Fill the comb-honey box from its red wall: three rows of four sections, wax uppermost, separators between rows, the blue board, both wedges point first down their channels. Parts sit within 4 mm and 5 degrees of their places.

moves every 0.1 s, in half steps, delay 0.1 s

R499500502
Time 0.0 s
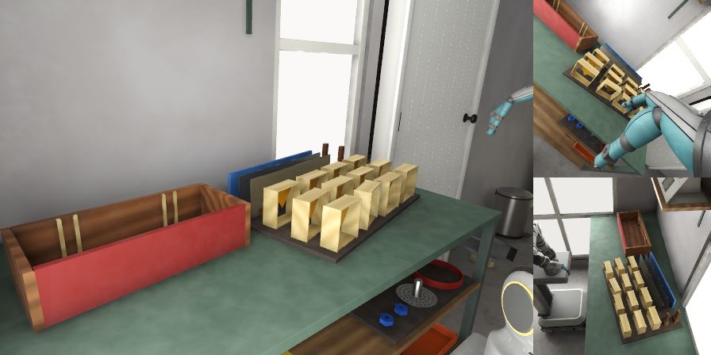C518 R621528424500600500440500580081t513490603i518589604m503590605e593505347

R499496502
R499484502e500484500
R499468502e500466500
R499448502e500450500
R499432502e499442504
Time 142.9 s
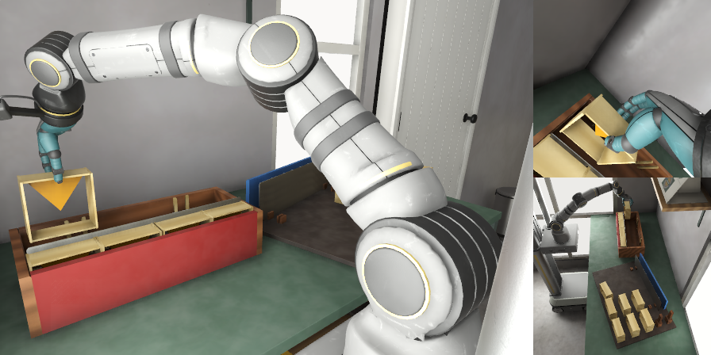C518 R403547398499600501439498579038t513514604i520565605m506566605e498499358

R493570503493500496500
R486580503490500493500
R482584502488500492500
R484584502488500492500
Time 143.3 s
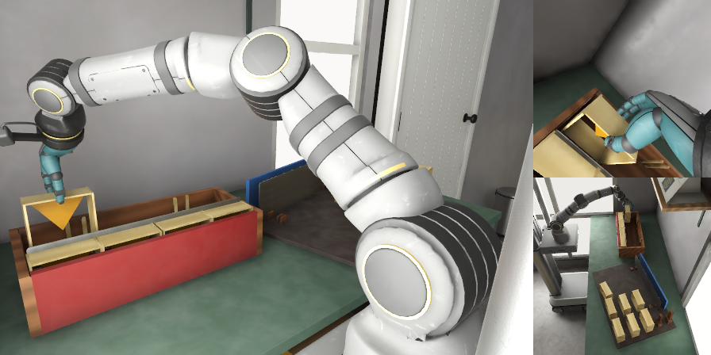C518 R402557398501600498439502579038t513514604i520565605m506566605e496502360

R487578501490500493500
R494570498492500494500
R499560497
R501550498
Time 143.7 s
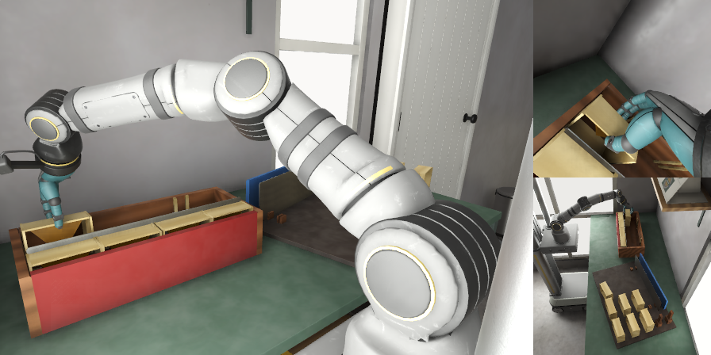C518 R400570398505600493439509579038t513514604i520565605m506566605e491509362

R503538499
R503526499t502506500m499497500
hold
hold
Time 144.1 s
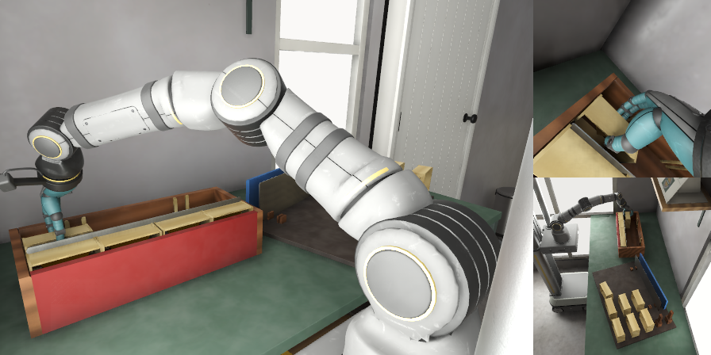C518 R400575398505600493439509579039t513514604i520565605m506565606e490510362

R502500501
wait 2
R502498501497500498500t500504500i500498500m500499500
R502498501495500497500t500501500i500500501m501500500
R501498503492500494500t500499500i500501500m500501500
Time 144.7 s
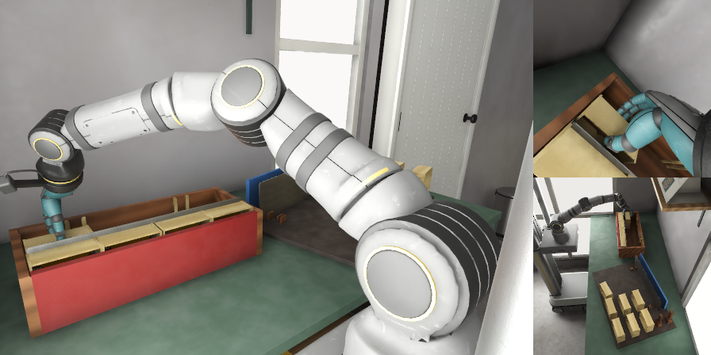C518 R400575398505600492439509579039t513514605i520565605m505565606e490511362

R499498502493500493500t500498500i500502500m500502500
R498496503492500494500t500498500m499502500
R499492502493500496500m500502500
R501488503
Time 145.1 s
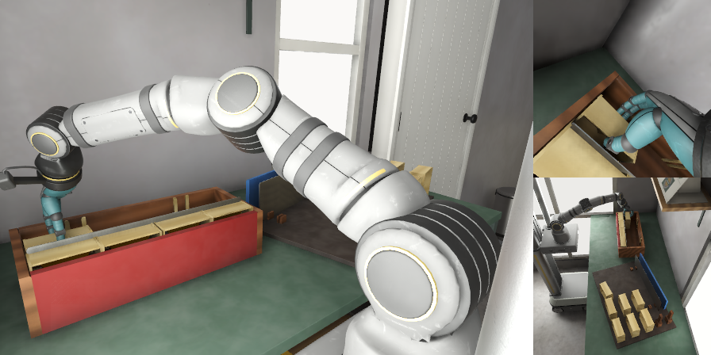C518 R400575398508599489440514579043t513512605i520567605m505567606e489513363

R502484501
R502478501
R503472502
R510468507
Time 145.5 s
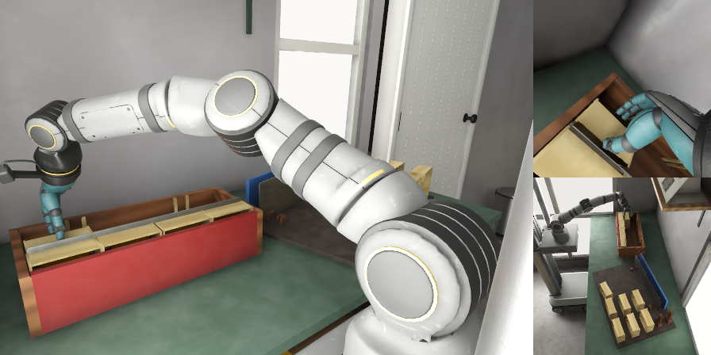C518 R400573398509599487440516578044t513511605i520567605m505568606e488514363

R521468512500498500500m500499500e520484509
R542476524502496501500e543470519
R566484535503492502500e565458529
R592492550503488502500
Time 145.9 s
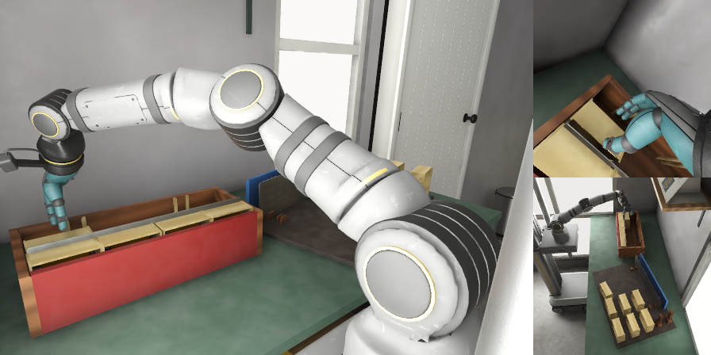C518 R402569399509599487439516578044t513511605i520567605m505568606e491511363

R611496561502486504500
R624498567502484504500
R632498570504484505500
R632498570504484505500
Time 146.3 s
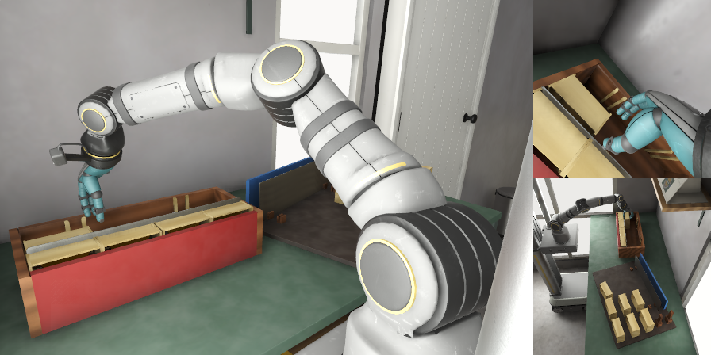C518 R416568408508599490434513574044t513511605i520567605m505567606e504504368

R633500571504484505500e609474514
R632500570504484505500e606486514
R632500570504484505500e606494514
R630498571505484503500e605502513
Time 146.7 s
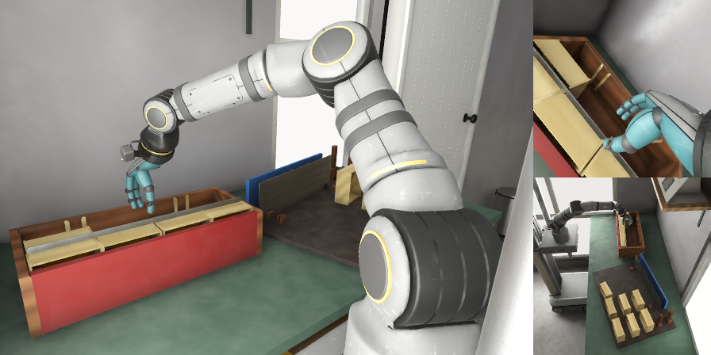C518 R436568418506600492428510568044t513511605i520567605m505567606e521498370

R632498572505484503500
R632498572505484503500
R632500572504484505500
R632498572504484505500
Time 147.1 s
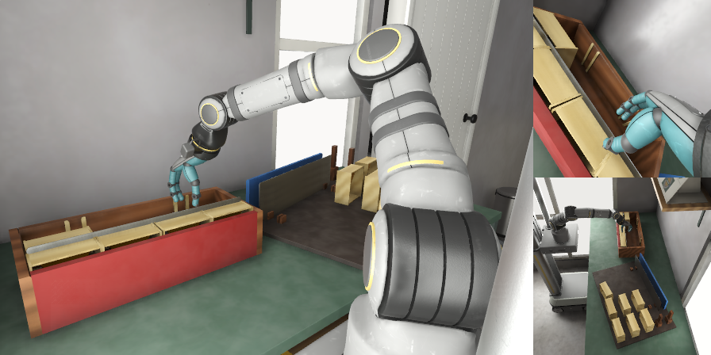C518 R455568429505600495422506562044t513511605i520567605m505567606e536499372

R630500571504484505500
R630500571504484505500
R630500571504484505500e581560509
R630500571504484505500
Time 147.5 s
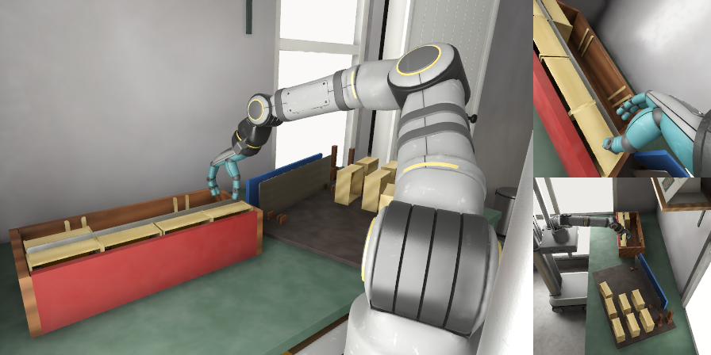C518 R475568440502600498417503556044t513511605i520567605m505567606e550505374

R627500569505484503500
R616500561503486502500
R598500552503488502500
R571504538502490501500
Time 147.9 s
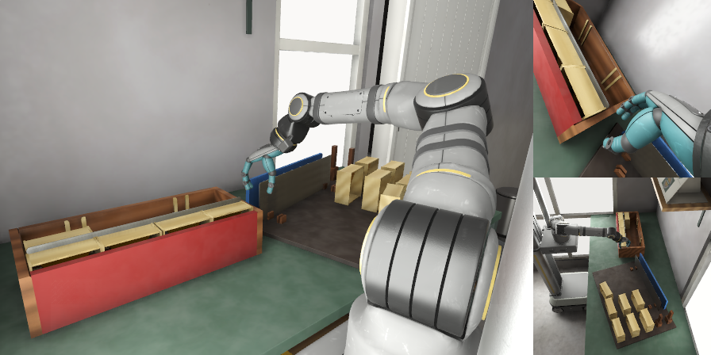C518 R494568451500600500413500549044t513511605i520567605m505567606e560514375

R546508524502494501500
R524508514
hold
hold
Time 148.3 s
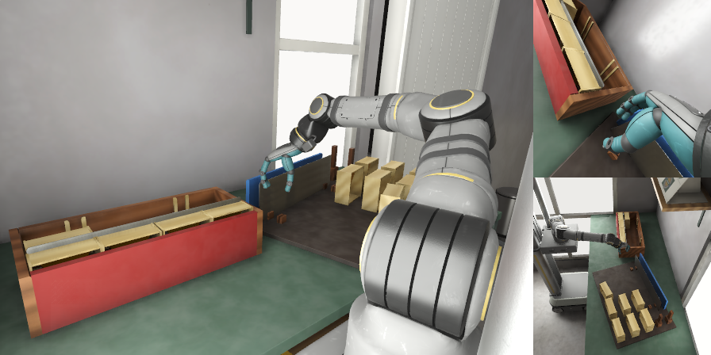C518 R503569455499600501411499545044t513511605i520567605m505567606e562518376

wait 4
R498500499
R497500498
hold
hold
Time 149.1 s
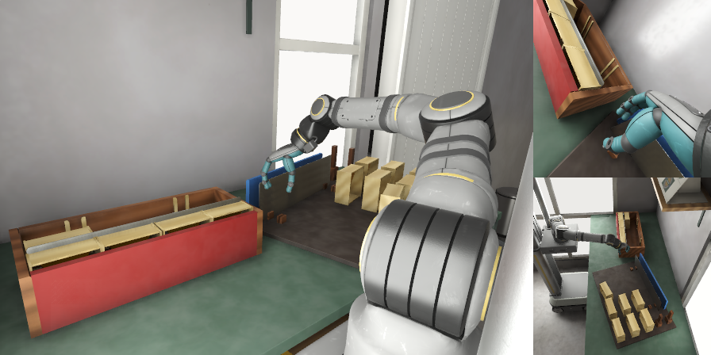C518 R503569456499600501411499545044t513511605i520567605m505567606e562518376

hold
hold
B498495500
B493485500
R502500501 B487474499
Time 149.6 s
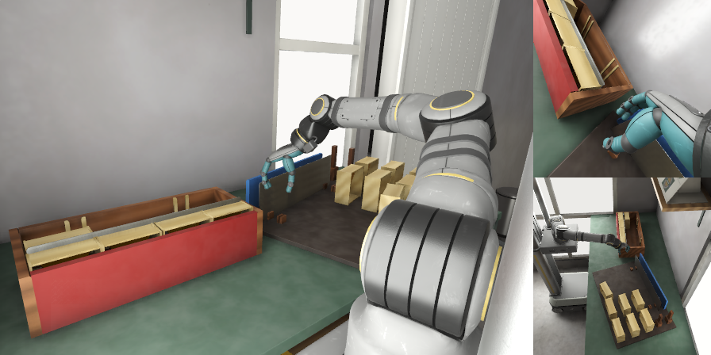C518 R504569456499600501411499545044t513511605i520567605m505567606e563518376

B482464499
B479455499
B475448499
B472442498
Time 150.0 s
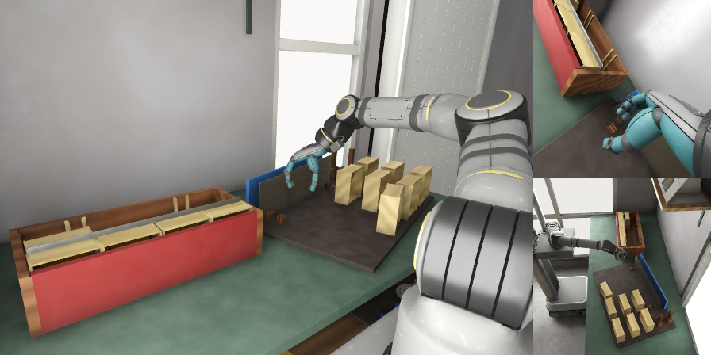C518 R521569460499600501411499545044t513511605i520567605m505567606e578518379

B470439498
B470436499
B470437499
B471439499
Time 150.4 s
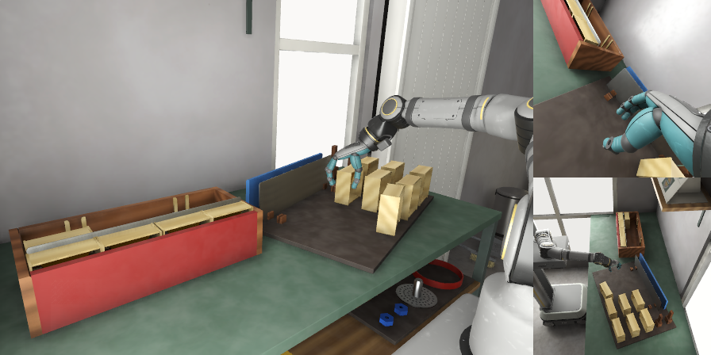C518 R549569466499600501411499545044t513511605i520567605m505567606e604518385

B472443498
B475449499
B479456499
B484466499
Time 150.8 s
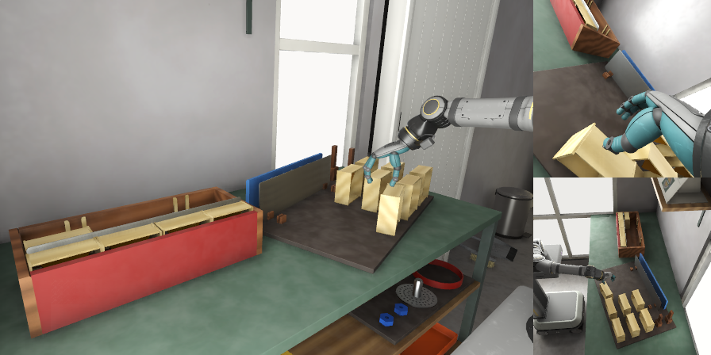C518 R574569472499600501411498546044t513511605i520567605m505567606e630518391

B488476499
B493487500
hold
hold
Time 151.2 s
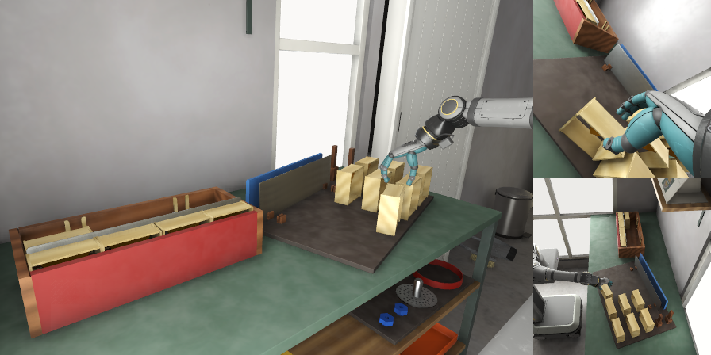C518 R584569474499600501411498546044t513511605i520567605m505567606e642518394

hold
hold
hold
R493514500t500495500i500506500m500505500
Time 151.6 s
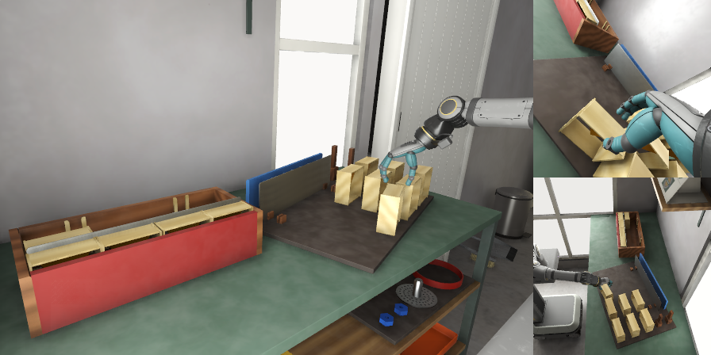C518 R583569474499600501411499546044t513511605i520567605m505567606e642518394

R486528500
R486538500i500504500
R491538499
R496528499
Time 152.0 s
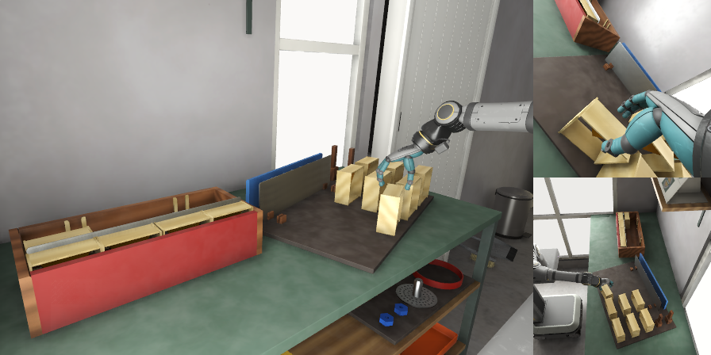C518 R582573474499600501411499546053t513507605i520572606m505572606e642519394

hold
hold
hold
hold
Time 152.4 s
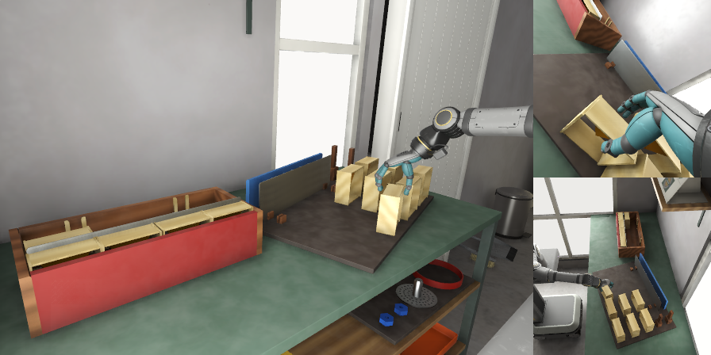C518 R582576474499600501411499546054t513506605i520572606m505572606e642520395

hold
Rt500504500i500496500m500495500
R500500500t500509500
Rt500505500i500496500m500494500
Rt500503500i500495500m500494500
Rt500503500i500495500
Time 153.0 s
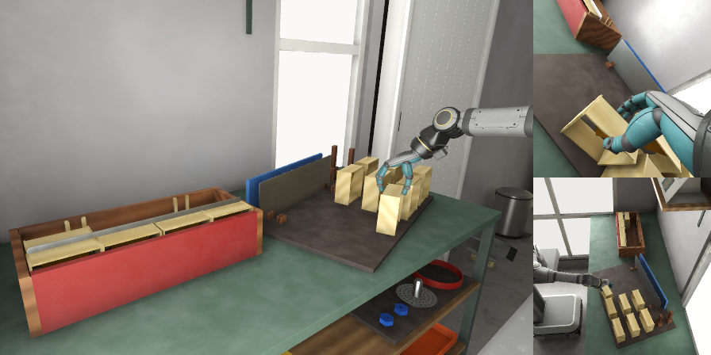C518 R582576474499600501411499546043t513512605i520569606m505567606e642520395

Rt500500499i500500499m500498499
Rt500505499i500499500m500498499
Rt500506499i500499500m500497499
Rt500507499i500497500m500496499
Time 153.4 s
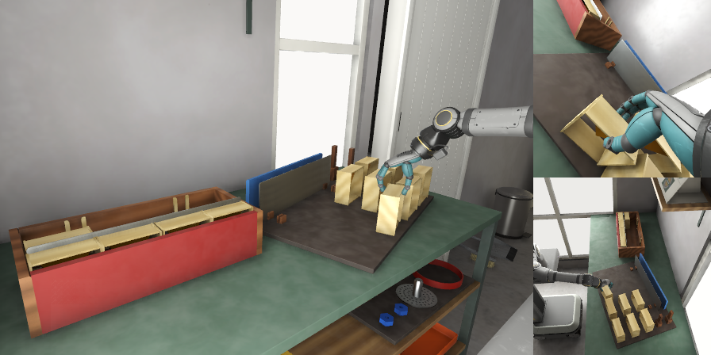C518 R582576474499600501411499546040t513512604i520566605m505565605e642520395

Ri500497500m500495499
R500486500t500507500
R500460500
R498424499
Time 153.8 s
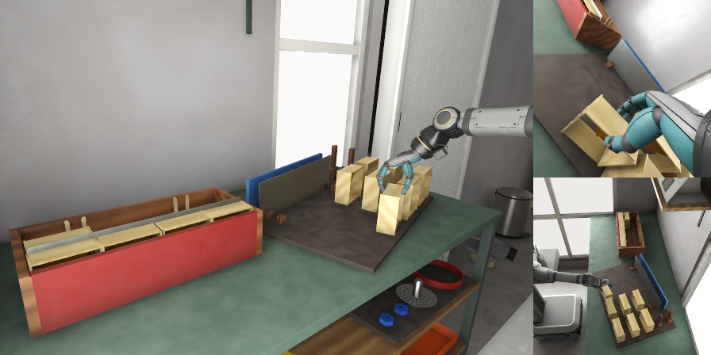C518 R582575474499600501411499546039t513513605i520565605m505564605e642520395

R492390497
R481372489500502500500
R465368481500504500500e475446483
R441380465500508500500e475444480
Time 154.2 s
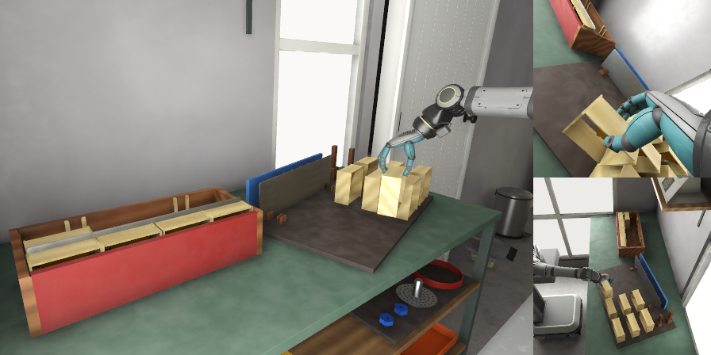C518 R581560473499600501411499546039t513514605i520565606m505564605e640515393

R419402452500510500500e470442477
R396432439500514500500e466440475
R380458431500514500500e460440473
R369480426499516502500
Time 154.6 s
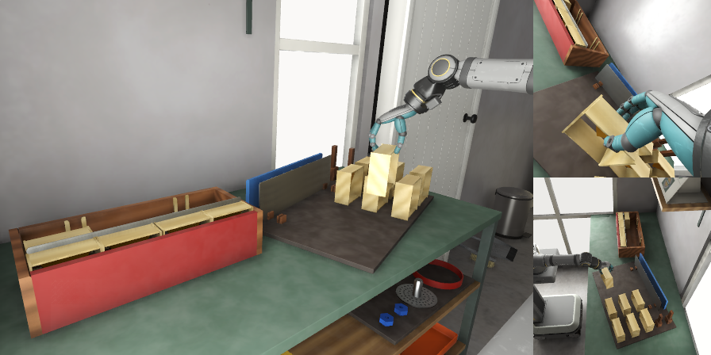C518 R569545466499600501414499551039t513514605i520565606m505564605e636506390

R366492424497516501500
R364498422499516502500
R364500422500516500500
R365500421500516500500
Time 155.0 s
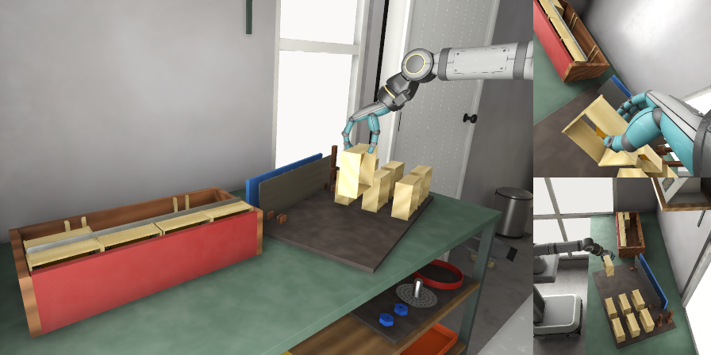C518 R549544455499600500419499558039t513514605i520565606m505564605e628498386

R365498421500518500500e415466479
R365498421500518500500
R364498422500518500500
R364498422500516500500
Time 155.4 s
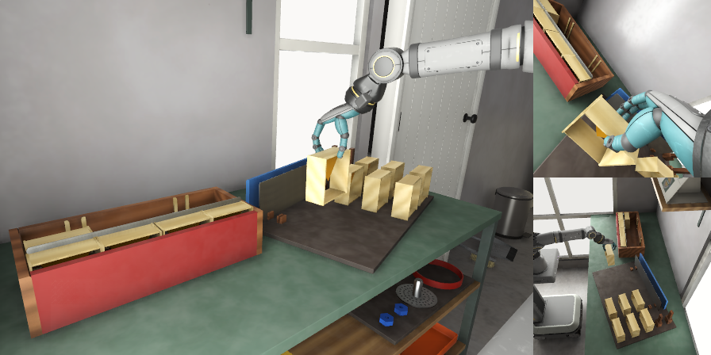C518 R529544443500600500424500565039t513514605i520565606m505564605e615492383

R364498422499516502500
R365498421499516502500
R365498421500518500500e397518491
R369498423500518500500e395528491
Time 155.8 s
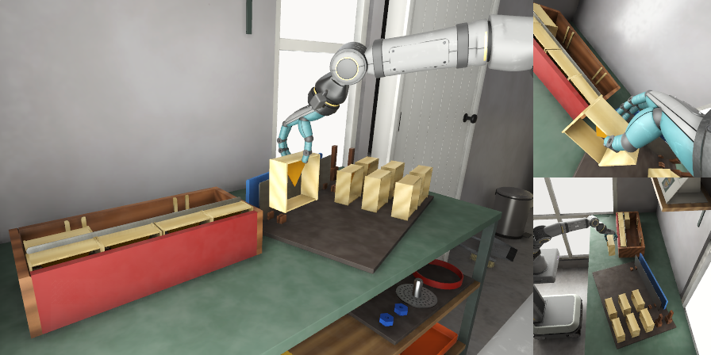C518 R508544432500600500430500571039t513514605i520565606m505564605e601491381

R372500425502516501500e393538490
R385500434502514501500e401540486
R404500445502512501500
R433500460
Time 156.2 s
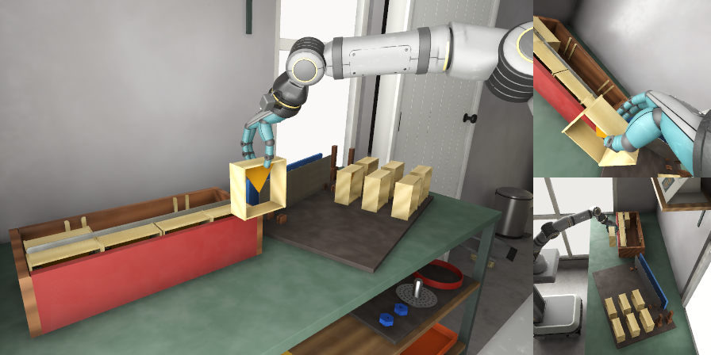C518 R489544421500600500436500577039t513514605i520565606m505564605e585496379

hold
R483498489500502500500
hold
hold
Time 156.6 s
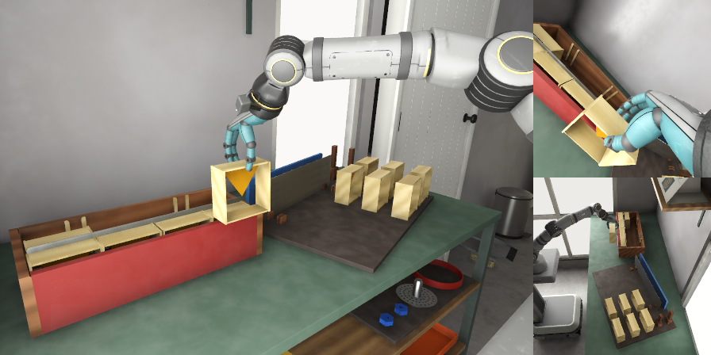C518 R483544417500600500438500579039t513514605i520565606m505564605e577499377

hold
hold
B502503500
B507510500
B516521500
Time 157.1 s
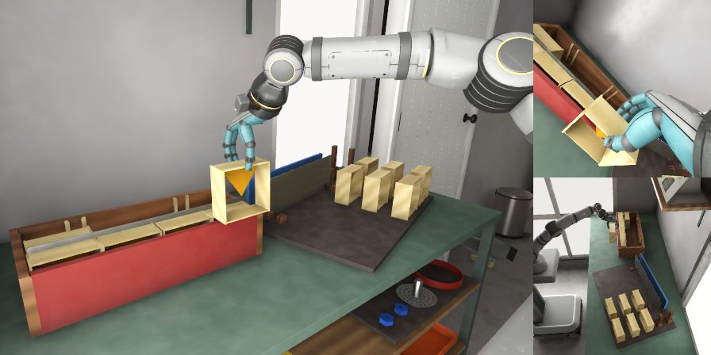C518 R482544417500600500439500579039t513514605i520565606m505564605e576500377

B524532500
B531541500
B536547500
B539551500
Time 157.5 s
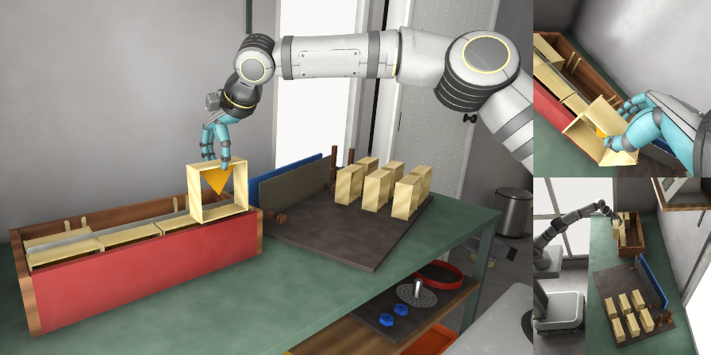C518 R468544416500600500439500579039t513514605i520565606m505564605e562500377

B540553501
B538552501
B535547500
B530540500
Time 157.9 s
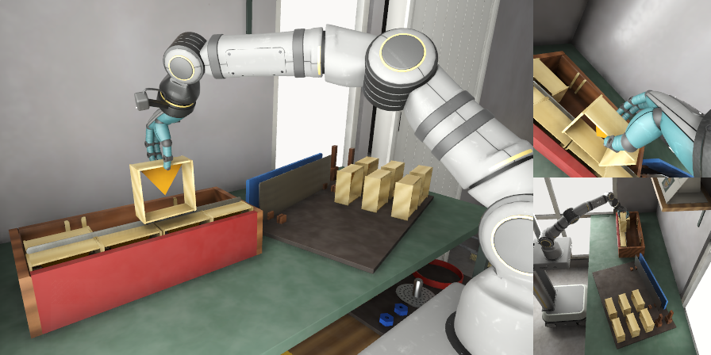C518 R441544415500600500438500579039t513514605i520565606m505564605e536500376

B524532500
B516521500
B508510500
hold
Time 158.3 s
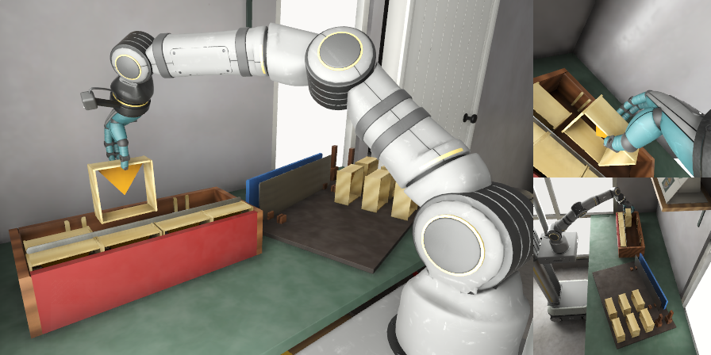C518 R424544415500600500438500579039t513514605i520565606m505564605e519499376

hold
hold
hold
hold
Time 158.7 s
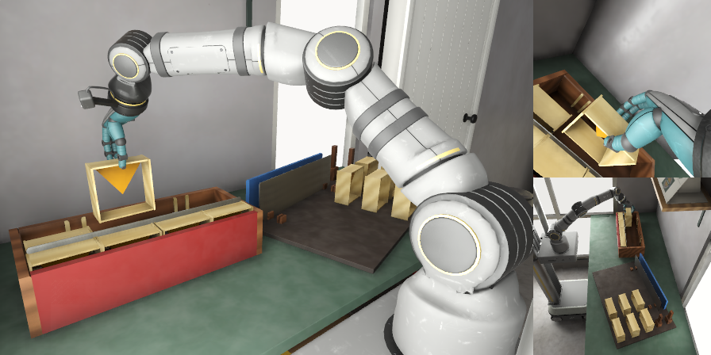C518 R424544415500600500438500579039t513514605i520565606m505564605e518500376

hold
R505504503498498503500
R508514503497496505500
R508528503497496505500
R506544502
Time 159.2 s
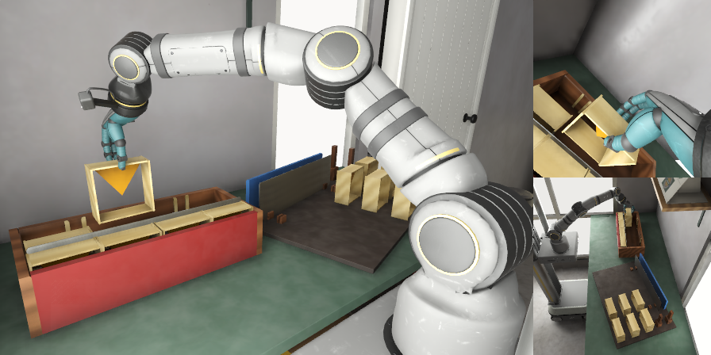C518 R424544415499600499438500578039t513514605i520565606m505564605e519499376

R499558502497498501500
R494570501495500497500
R489580502492500494500
R484584502488500492500
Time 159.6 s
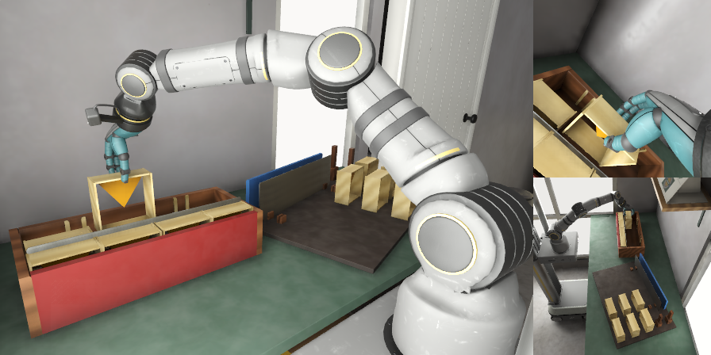C518 R424552415498600498437501578039t513514605i520565606m505564605e519500378

R484584502488500492500
R486580500488500492500
R494572498492500494500
R498562499
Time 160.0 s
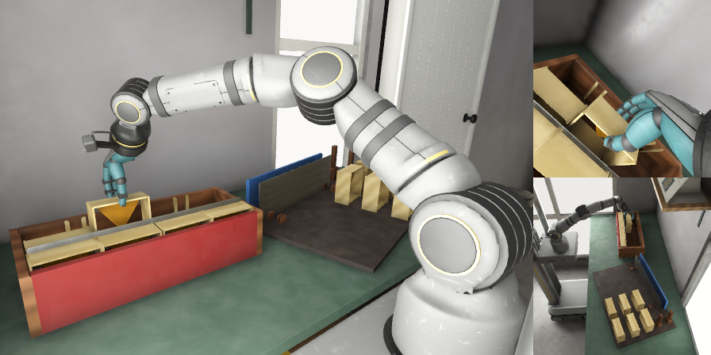C518 R421566415503600491437509577039t513514605i520565606m505564605e513508380

R501552498
R501540498
R503526499
hold
